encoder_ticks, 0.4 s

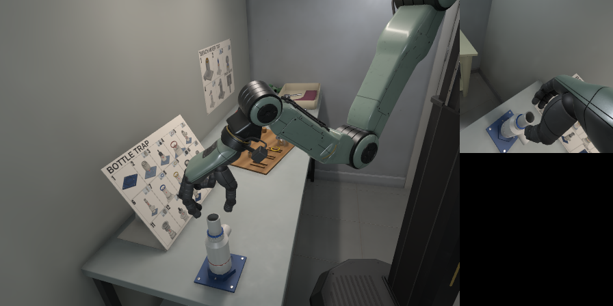R joints -33 23 106 -18 -97 21, 603 284 217, -1 -3 -100, 100 6 -1, 51, tips 19 21 148, 31 91 150, 8 92 150, -14 49 79. Torso joints 735. Base. Camera 487 779 617, 11 -88 -47, -99 -7 -10
1671,2310,3259,1840,945,2292,51,19,21,148,31,91,150,8,92,150,-14,49,79,735,0,0,2048

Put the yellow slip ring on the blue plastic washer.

1690,2293,3299,1849,928,2271,56,19,19,148,31,94,150,8,94,150,-13,49,79,735,0,0,2048
